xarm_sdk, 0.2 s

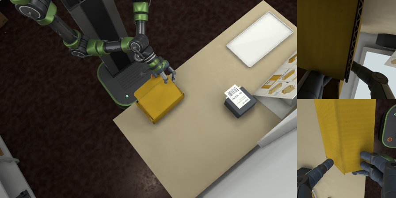R 485 51 992, 27 2 -96, -96 -8 -27, 53, tips 0 -35 146, 12 35 146, -12 35 146. L 510 89 908, 99 -14 -4, 14 99 -7, 0, tips 0 7 144, 12 -6 146, -12 -8 145. Base. Camera 1005 -177 2334, -33 7 -94, 59 80 -14
right.set_servo_cartesian([484.6, 50.5, 991.5, -164.5, 0.0, -85.4])
right.set_gripper_position(358)
right.move_thumb(0.0, -35.2, 145.6)
right.move_index(11.5, 35.0, 146.3)
right.move_middle(-11.5, 34.8, 146.3)
left.set_servo_cartesian([509.5, 89.3, 907.8, -121.9, 85.3, -130.1])
left.set_gripper_position(0)
left.move_thumb(0.0, 6.8, 143.6)
left.move_index(11.5, -6.5, 146.5)
left.move_middle(-11.5, -8.1, 145.4)
base.move(0.0, 0.0, 0.0)

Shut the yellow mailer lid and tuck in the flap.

right.set_servo_cartesian([490.4, 50.4, 980.1, -158.6, -0.2, -85.3])
right.set_gripper_position(354)
right.move_thumb(0.0, -35.6, 145.4)
right.move_index(11.5, 34.2, 146.6)
right.move_middle(-11.5, 33.7, 146.9)
left.set_servo_cartesian([509.8, 90.4, 902.1, -118.6, 87.1, -126.7])
left.move_thumb(0.0, -10.6, 134.7)
left.move_index(11.5, 9.2, 138.7)
left.move_middle(-11.5, 5.8, 139.2)
base.move(-0.1, -0.2, 0.0)
